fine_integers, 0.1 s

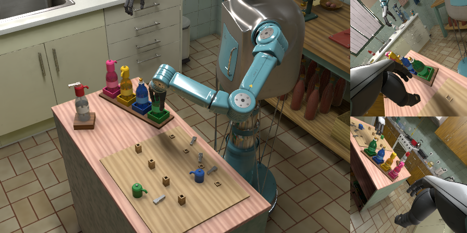R 462 -418 1164, 0 0 -100, 76 65 1, 67, tips 15 5 124, 21 88 125, 4 87 125. L 474 209 1059, 0 0 -100, -20 98 0, 48, tips 15 -15 124, 24 -78 126, 7 -78 125. Base. Camera 701 1539 2098, -17 -75 -63, -98 22 0
46231,-41783,116366,13208,28474,86,6740,1531,501,12402,2149,8776,12478,431,8707,12478,47443,20902,105864,-3159,31216,-53,4819,1540,-1512,12435,2419,-7814,12574,680,-7849,12539,0,0,0

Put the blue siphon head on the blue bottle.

46229,-41785,116374,13209,28469,68,6735,1524,535,12403,2145,8849,12522,436,8727,12481,45660,25803,104364,-2205,31299,-55,4883,1551,-1486,12435,2418,-7836,12576,677,-7856,12534,0,1,0
